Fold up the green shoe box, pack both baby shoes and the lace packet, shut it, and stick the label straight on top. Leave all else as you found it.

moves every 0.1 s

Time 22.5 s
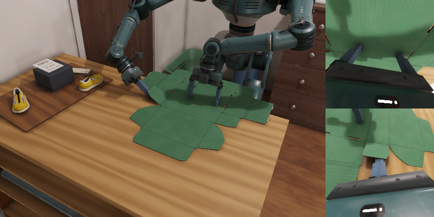C537 R490658486567560456475462411000e475600578 L543662480491598484586499450101e621592479

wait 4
R500501498
hold
hold
R499501499
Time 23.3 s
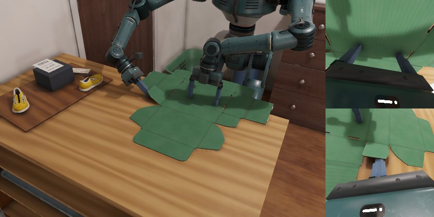C537 R490658486567560456475463411000e475601577 L543662480491598484586499450101e621592479

hold
R504495498501500501500
R512484495502498504500
R520477491502498504500
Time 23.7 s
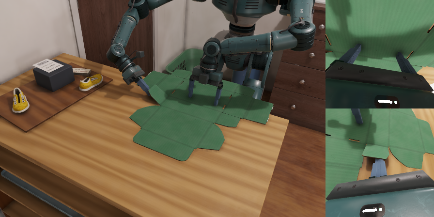C537 R492656485566562458477463410000e474598578 L543662480491598484586499450101e621592479

R524477488502499502500e498484495
R527483487e500487492
R530489484
R531500483500499500500
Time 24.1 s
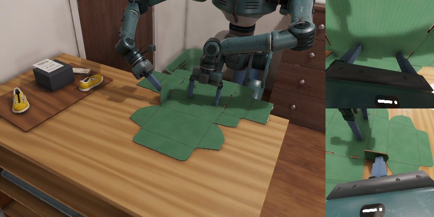C537 R503648480565564459479464409000e474593574 L543662480491598484586499450101e621592479

R529510483
R525519485
R521526487
R514524490
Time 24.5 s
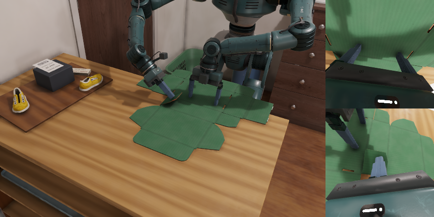C537 R514654474565564460479464409000e479597568 L543662480491598484586499450101e621592479

R507514495
hold
hold
R495486510500501501500
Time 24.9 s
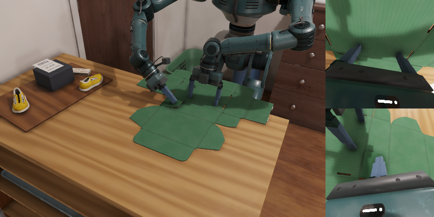C537 R516657473565564460479464409000e480599566 L543662480491598484586499450101e621592479

R490469523500501503500e475474528
R490461533500501503500e472468535
R497466536501501503500
R510481540501501503500
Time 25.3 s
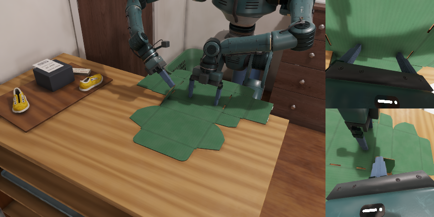C537 R513643485561567459479463409000e471588580 L543662480491598484586499450101e621592479

R521496543501501503500
R528504544502501503500
R529505544502501503500e493484523
R530505544502501503500e494485522
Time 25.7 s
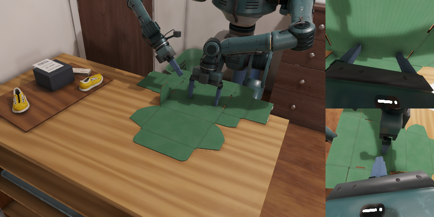C537 R524643503557571458479463409000e466582592 L543662480491598484586499450101e621592479

R530505544502502503500e496488519
R530506544503502503500
R530506544502501503500
R530509544502501503500
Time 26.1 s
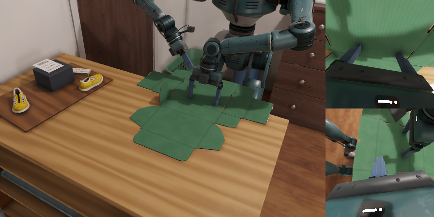C537 R535645519553574459479465409000e465579600 L543662480491598484586499450101e621592479

R530513541502501502500
R529523534502501502500
R528533526
R526542519e508547499
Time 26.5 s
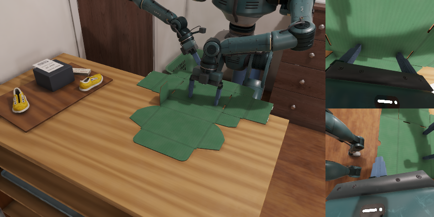C537 R550654536550577460478466409000e466587601 L543662480491598484586499450101e621592479

R522544511e512553503
R509535493e511538498
R498519477
R492498473
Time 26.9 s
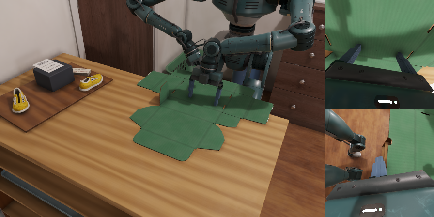C537 R555668535550577460478466408000e470602599 L543662480491598484586499450101e621592479

R491479476 L501511502
R491468478
R492465480 L501511503502500500500
R490466475
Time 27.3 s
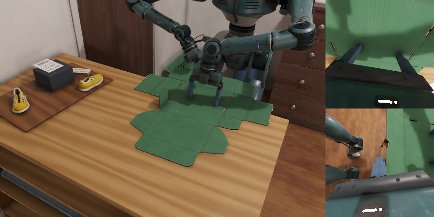C537 R552658528550577460478467408000e468596596 L543662480491598483586499449101e621592479

R487471471
R484478467e499480485
R482484465
R480492464
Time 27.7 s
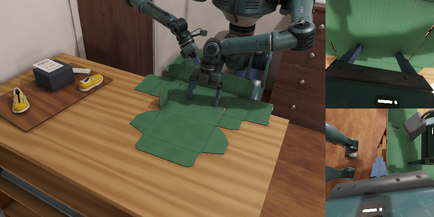C537 R547648519550577460478466408000e467588591 L543662480491598483586499449101e621592479

R480500465
R480509466
R481515469
R487511479
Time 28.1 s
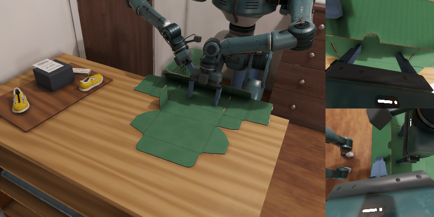C537 R539651504551577461479467408000e469590585 L543662480491598483586499450101e621592479

hold
hold
hold
hold
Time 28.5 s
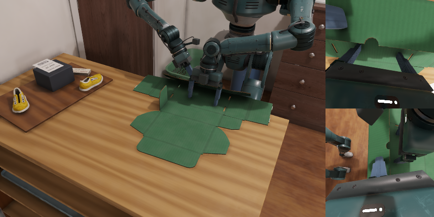C537 R538651502551576460479466408000e469590584 L543662480491598483586499450101e621592479

hold
hold
hold
hold
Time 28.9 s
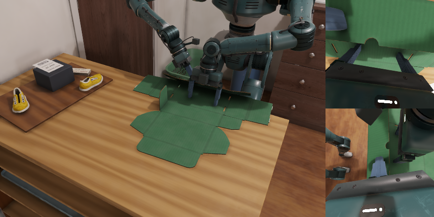C537 R538651502551576460479466409000e469590584 L543662480491598483586499450101e621592479

R490495518502498497500
R482488538503495494500
R474493549503497491500
R471502547504500490500
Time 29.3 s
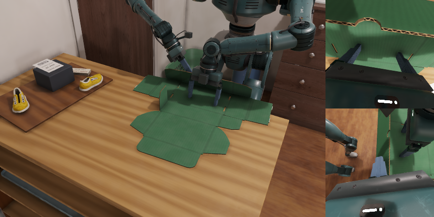C537 R532648515557573464480470407000e466589598 L543662480491598483586499450101e621592479

R467510541506502490500e497496549
R464512533507502491500
R464510517507502492500
R467506501506502493500
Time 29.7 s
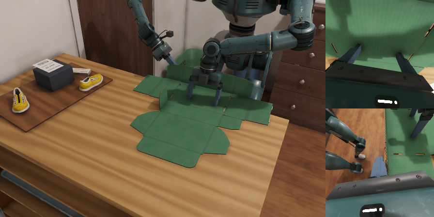C537 R518652528566568468474481405000e466588614 L543662480491598483586499450101e621592479

R478500481
R490496468
R503492462
R512491463
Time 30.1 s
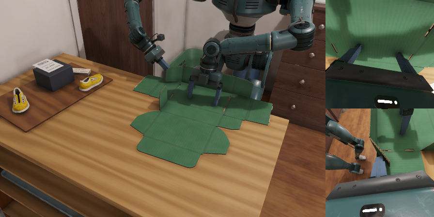C537 R513651520568567469473484405000e466591605 L543662480491598483586499450101e621592479

R522492469e503501469
R530496477e503499473
R536500489
R538504499
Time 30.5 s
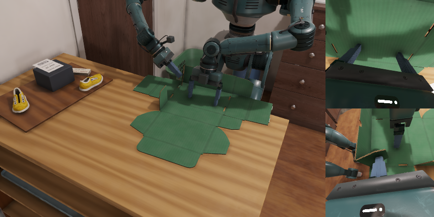C537 R524649508568567469473484405000e467591594 L543662480491598483586499450101e621592479

R536508509
R531511515
R519509512
R507504505501500500500
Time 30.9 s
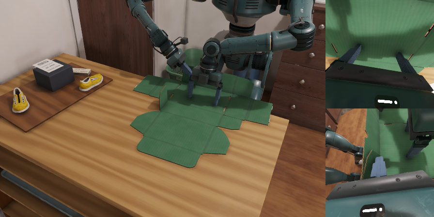C537 R537652512568567469473484405000e468592593 L543662480491598483586499450101e621592479

hold
R500501499
R497498498501501501514
R485485494505503505500
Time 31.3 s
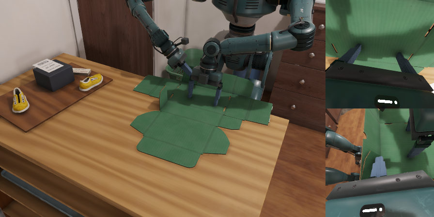C537 R537652512567567469472485405000e468592593 L543662480491598483586499450101e621592479

R472470490510506509528
R466465485512507511500
R467469483513506512528e501469483
R473480479512504512500
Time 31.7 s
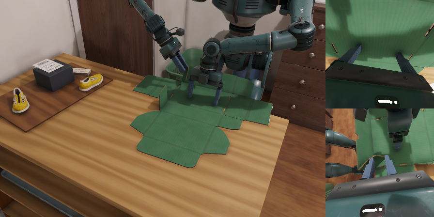C537 R525639508554580476466495406034e467580589 L543662480491598483586499450101e621592479

R478489475511503512526
R482496473510502511500
R484497472510501511524
R484498472510501511500
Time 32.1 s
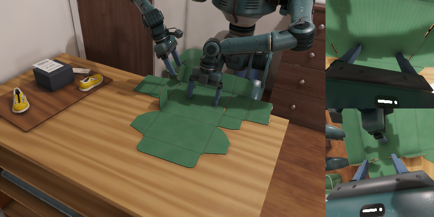C537 R516636498540591488463504407068e471574575 L543662480491598483586499450101e621592479

R484498472510501511522
R483499472510501511500
R483499470509500510521e530492460
R483502468508500507500
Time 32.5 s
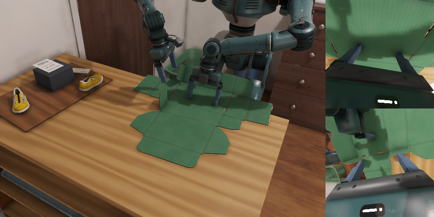C537 R510635486526596501460512409099e482571558 L543662480491598483586499450101e621592479

R483504465506500505500
R486513471504501503500
R492525483502501501500
R497531497501500500500
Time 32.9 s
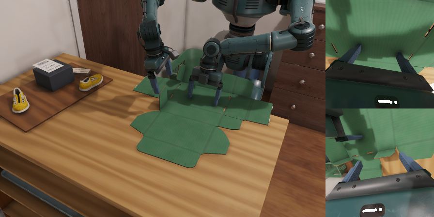C537 R504640475523597508459517410105e495576545 L543662480491598483586499450101e621592479

R503525509
R507509517
R508493521
R510484524501500499500e479483519 Le502505501
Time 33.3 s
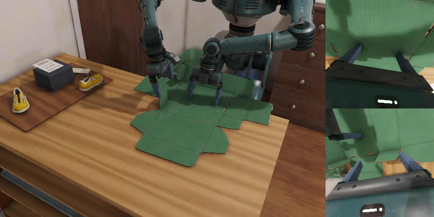C537 R506644481522597507459516410106e489577550 L543662480491598484586499449101e621592479

R512485527503500498500
R514490530505500498500
R514495532506500498500
R515502534506500498500
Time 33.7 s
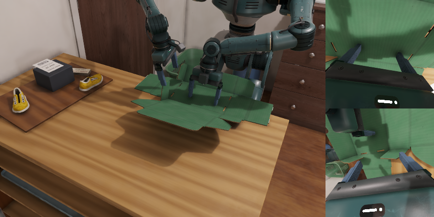C537 R511637491523597508459517410106e482571558 L543662480491598484586499449101e621592479

R515510535
R514516532e489503515
R511520527504499498500e492505511
R506522519501500500500e493506510
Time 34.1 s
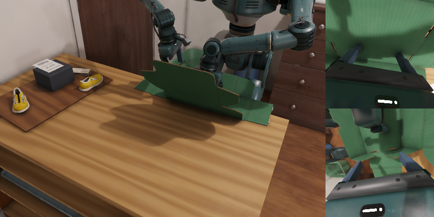C537 R516637501523597507459516410105e477569566 L543662480491598484586499449101e620592479

R502524512497500502500e494505509
R499523504496500502489
R497520499498500501500
R497519496501500500479
